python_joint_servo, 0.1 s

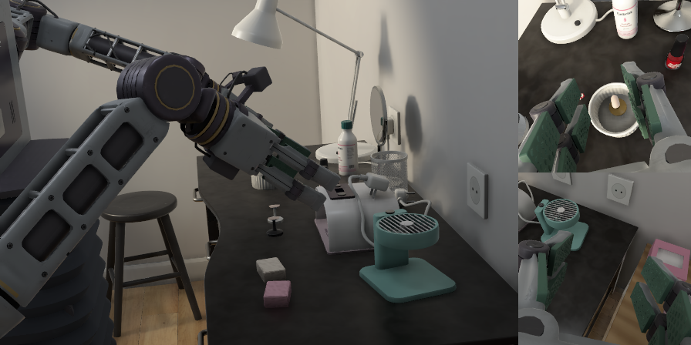R joints 3 49 7 137 -125 73 24, 537 -268 274, 73 33 -60, 28 -94 -19, 72. L joints 58 99 -78 119 32 -47 -102, 542 580 148, 67 35 -65, 46 -89 0, 45. Torso joints 305. Camera 412 -1178 547, 7 96 -28, 99 -9 -7
right.servo_j([0.050, 0.856, 0.129, 2.391, -2.185, 1.273, 0.423])
right.gripper.move(0.072)
left.servo_j([1.019, 1.726, -1.368, 2.081, 0.567, -0.817, -1.777])
left.gripper.move(0.045)
torso.move(0.305)

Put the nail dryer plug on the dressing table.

right.servo_j([0.219, 0.880, -0.073, 2.355, -2.259, 1.304, 0.535])
left.servo_j([1.035, 1.754, -1.327, 2.102, 0.730, -0.858, -1.893])
torso.move(0.306)
